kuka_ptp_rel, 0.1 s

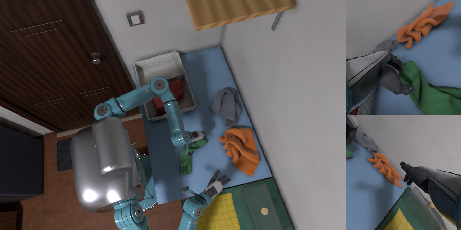R joints 31 59 -22 135 33 -62 40, 520 -242 903, 36 10 -93, 89 24 38, 0, tips 64 96 80, 23 81 105, 5 85 111. L joints 106 14 -103 108 58 -89 111, 499 21 851, -7 -1 -100, -97 -24 7, 55, tips 15 -12 124, 21 -82 125, 4 -82 125. Torso joints 209. Base. Camera 358 -256 2044, 5 37 -93, 95 -32 -7

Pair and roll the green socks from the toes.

L: PTP_REL {A1 -0.47, A2 0.68, A3 1.34, A4 -2.31, A5 3.33, A6 0.95, A7 -3.45}
